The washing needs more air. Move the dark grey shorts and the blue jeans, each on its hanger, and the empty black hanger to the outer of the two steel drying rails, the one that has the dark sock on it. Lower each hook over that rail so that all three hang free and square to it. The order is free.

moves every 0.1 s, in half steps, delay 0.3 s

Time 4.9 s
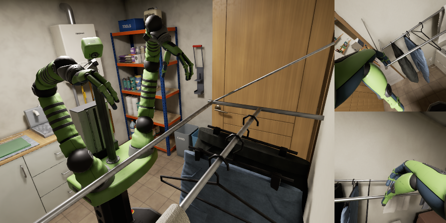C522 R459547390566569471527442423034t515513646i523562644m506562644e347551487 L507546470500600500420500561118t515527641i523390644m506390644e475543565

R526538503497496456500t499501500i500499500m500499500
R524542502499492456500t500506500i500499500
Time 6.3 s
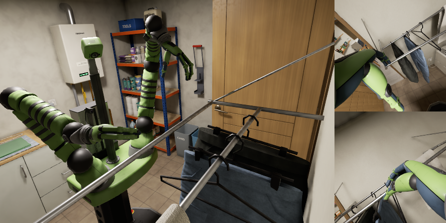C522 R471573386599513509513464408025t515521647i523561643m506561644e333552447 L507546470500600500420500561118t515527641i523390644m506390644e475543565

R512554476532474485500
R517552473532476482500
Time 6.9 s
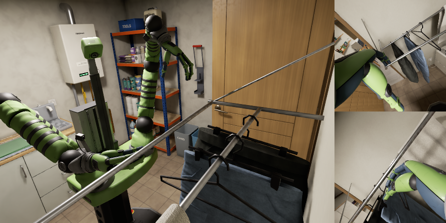C522 R475587380594491533532489406025t515521647i523561643m506561644e344551427 L507545470500600500420500561118t515527641i523390644m506390644e475543565

R586518441520498472500e685494448
R596512434516502474500e672512448
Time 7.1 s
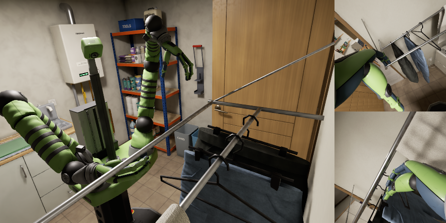C522 R479590376591481537537495407025t515521647i523561643m506561644e358548422 L507545470500600500420500561118t515527641i523390644m506390644e475543565

R600508429512504479500e654526451
R601502427508504483500e635532462
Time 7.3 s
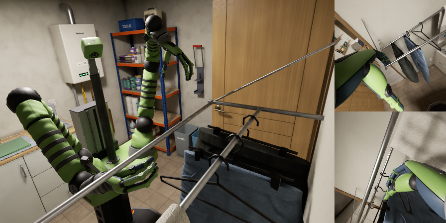C522 R486592371588471537538498408025t515521647i523561643m506561644e376547419 L507546470500600500420500561118t515527641i523390644m506390644e475543565

R599498428505504491500e615536469
R593498428
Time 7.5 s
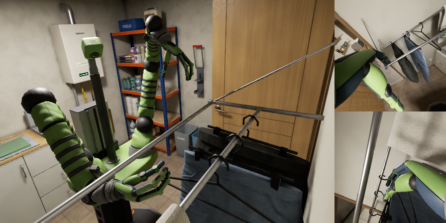C522 R495592364586464535537500407025t515521647i523561643m506561644e390549414 L508546470500600500420500561118t515527641i523390644m506390644e475543565

R580496438
R560496453
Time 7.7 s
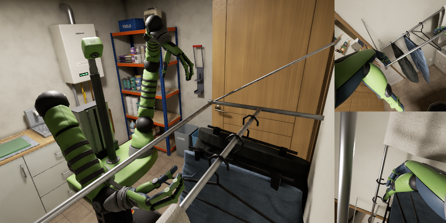C522 R505592358585460534537500407025t515521647i523561643m506561644e401552411 L508546470500600500420500561118t515527641i523390644m506390644e475543565

R535496472
R514496488
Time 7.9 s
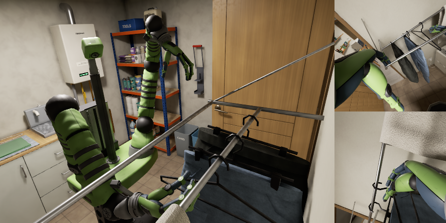C522 R513593352585460534537500407025t515521647i523561643m506561644e409555409 L508546470500600500420500561118t515527641i523390644m506390644e475543565

hold
hold
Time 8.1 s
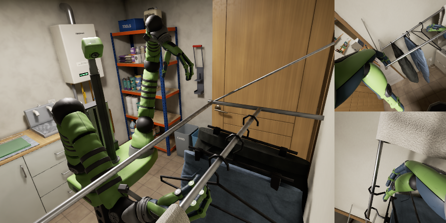C522 R517592348585459533536500407025t515521647i523561643m506561644e412557408 L508546470500600500420500561118t515527641i523390644m506390644e475543565

R499496502
hold
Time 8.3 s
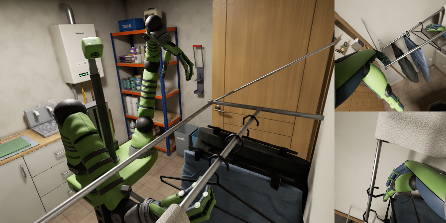C522 R518592348585460533536500407025t515521647i523561643m506561644e413558407 L507546470500600500420500561118t515527641i523390644m506390644e475543565

hold
hold
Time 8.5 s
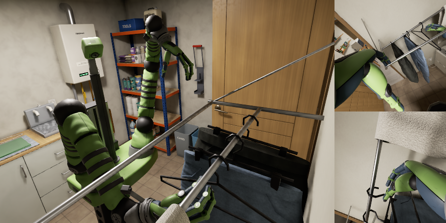C522 R518592348585460533536500407025t515521647i523561643m506561644e413558407 L507546470500600500420500561118t515527641i523390644m506390644e475543565

hold
hold
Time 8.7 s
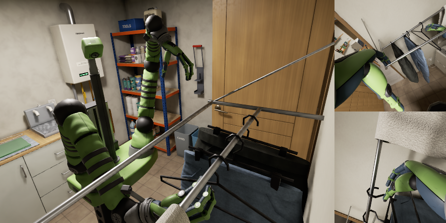C522 R518592348585460533536500407025t515521647i523561643m506561644e413558407 L507546470500600500420500561118t515527641i523390644m506390644e475543565

R496496505
hold
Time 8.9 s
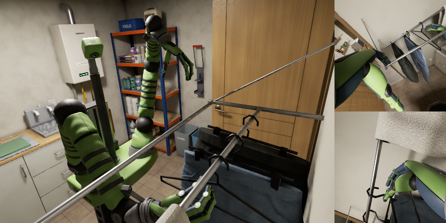C522 R518592348585460533536500407025t515521647i523561643m506561644e413558407 L507546470500600500420500561118t515527641i523390644m506390644e475543565

hold
hold
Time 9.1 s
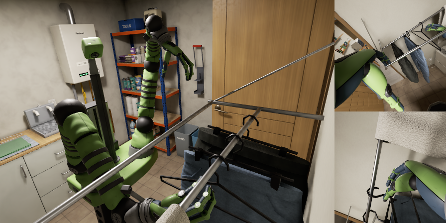C522 R518592348585460533536500407025t515521647i523561643m506561644e412557408 L507546470500600500420500561118t515527641i523390644m506390644e475543565

hold
R505498504
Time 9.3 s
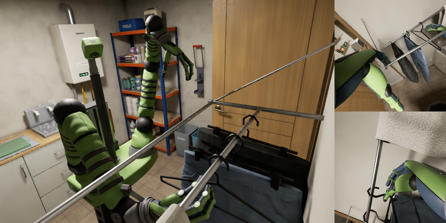C522 R517592348585460533536500407025t515521647i523561643m506561644e412557408 L507546470500600500420500561118t515527641i523390644m506390644e475543565

R512496507
R524496512
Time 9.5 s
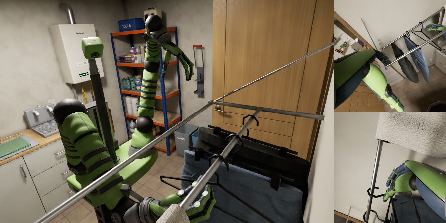C522 R517592348585460533536500407025t515521647i523561643m506561644e412557408 L507546470500600500420500561118t515527641i523390644m506390644e475543565

R532496515500502497500
R536498516
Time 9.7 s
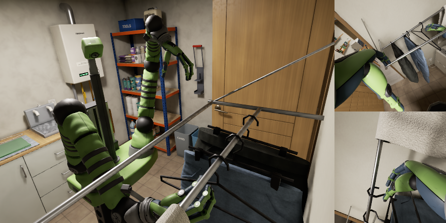C522 R518592348585460533536500407025t515521647i523561643m506561644e413557408 L507546470500600500420500561118t515527641i523390644m506390644e475543565

R536498516t500502499i500498500m500498500
R532498515t500504499i500496500m500495500e524504509
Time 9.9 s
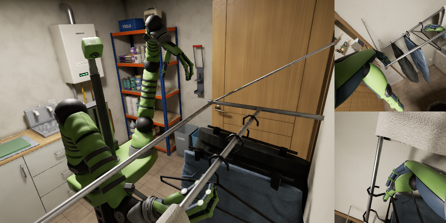C522 R521592350585459533536500407025t515521647i523561643m506561644e414558408 L507546470500600500420500561118t515527641i523390644m506390644e475543565

R524496512500502500500t500505500
R512498507t500505500i500496500m500495500
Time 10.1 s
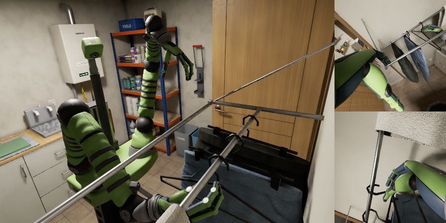C522 R525592351585459532535500406025t515521647i523561643m506561643e416558408 L508546470500600500420500561118t515527641i523390644m506390644e475543565

R505500504t500505499i500496500m500495500
Ri500496500m500495500
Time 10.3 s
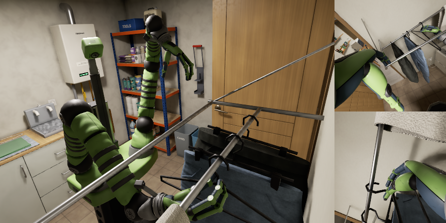C522 R527592352585459532535500406017t515525646i523558643m506557644e418559409 L507546470500600500420500561118t515527641i523390644m506390644e475543565

R499502502t499498500i500496500m500495500
Ri500501500m500495500
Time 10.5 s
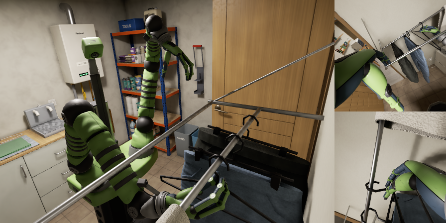C522 R528592352586459531534500406012t516528646i523555643m506554644e419559410 L507546470500600500420500561118t515527641i523390644m506390644e475543565

Ri500501500m500495500
Rm500495500
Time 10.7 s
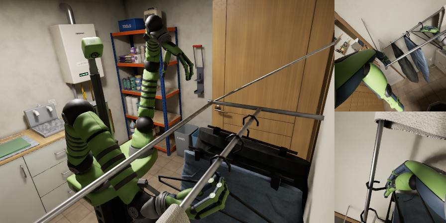C522 R528592352586459531534500406007t516530646i523554644m506551644e419559409 L507546470500600500420500561118t515527641i523390644m506390644e475543565

Rt500505500i500497499m500500499
hold
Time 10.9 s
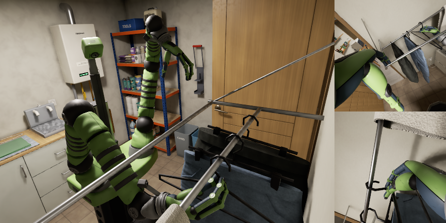C522 R528592352586459531534500406010t515526646i523554644m506548644e419559409 L508546470500600500420500561118t515527641i523390644m506390644e475543565

hold
R499492502i500498500
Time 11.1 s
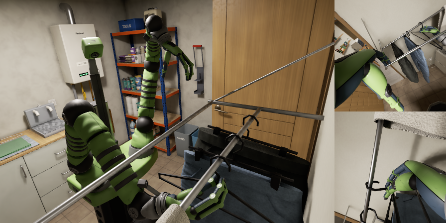C522 R528592352586459531534500406008t515527646i523554644m506546644e419559409 L507546470500600500420500561118t515527641i523390644m506390644e475543565

R499484502t500503500i499497500m500499500
R498476503t500504500i499497499
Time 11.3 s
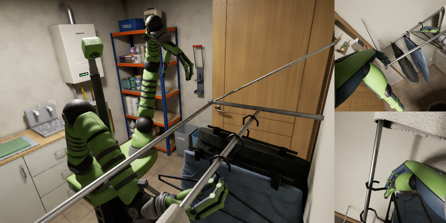C522 R528592352586459531534500406006t515529646i523553643m506548643e419559409 L507546470500600500420500561118t515527641i523390644m506390644e475543565

R498476503
R498482503t501504500i500497499m500498499
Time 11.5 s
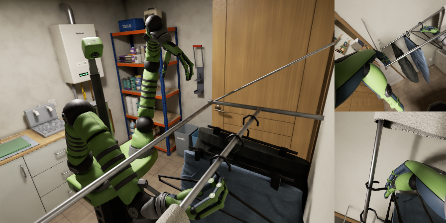C522 R528591352586459531534500406006t515529646i523552644m506548643e418559410 L508546470500600500420500561118t515527641i523390644m506390644e475543565

hold
hold
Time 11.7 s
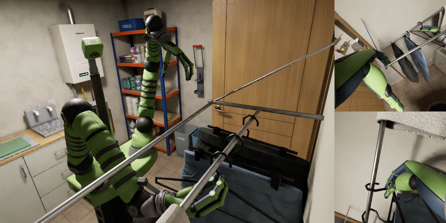C522 R528589352586459531534500406005t514530646i523552643m506548643e417558410 L507546470500600500420500561118t515527641i523390644m506390644e475543565

hold
R498488503
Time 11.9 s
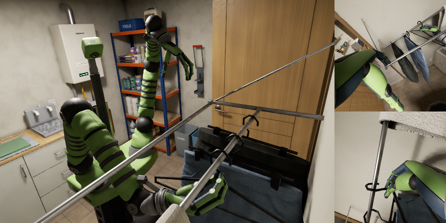C522 R528588352586459531534500406004t515530646i523552644m506547643e417558410 L507546470500600500420500561118t515527641i523390644m506390644e475543565

R493480505
R490472510
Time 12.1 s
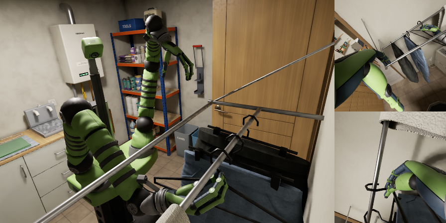C522 R528588352586459531534500406004t515530646i523552644m506547643e417558410 L507546470500600500420500561118t515527641i523390644m506390644e475543565

R486472512
R480474515
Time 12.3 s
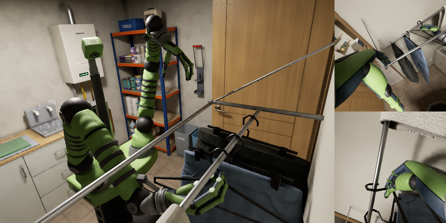C522 R528587352586459531534500406004t515530646i523552644m506547643e416557410 L508546470500600500420500561118t515527641i523390644m506390644e475543565

R475478518
R471484520
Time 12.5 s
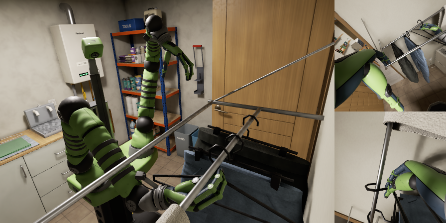C522 R527585353586459531534500406004t515530646i523552644m506547643e414556411 L507546470500600500420500561118t515527641i523390644m506390644e475543565

R467492519
R459500519
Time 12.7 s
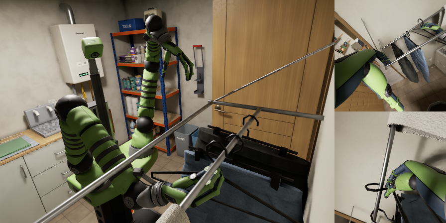C522 R525583354586459531534500406004t515530646i523552644m506547643e411554412 L507546470500600500420500561118t515527641i523390644m506390644e475543565

R449508518500502500500
R435520520500504500500e464486510
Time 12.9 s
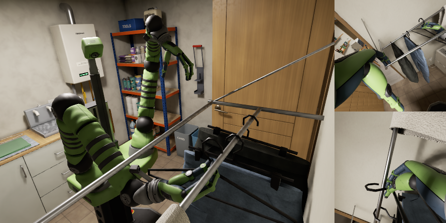C522 R522582356586459531534500406004t515530646i523552644m506547643e408553413 L507546470500600500420500561118t515527641i523390644m506390644e475543565

R424532521500504500500
R412542527500504500500
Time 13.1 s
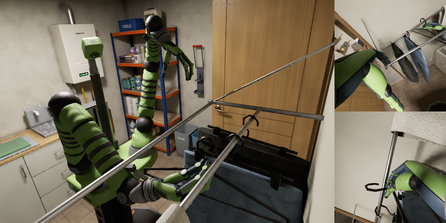C522 R518583357586459531534500406004t515530646i523552644m506547643e405552413 L508546470500600500420500561118t515527641i523390644m506390644e475543565

R404548528500506500500t500505500i499496499m500499500
R397550530498506499500t500506500i499496498
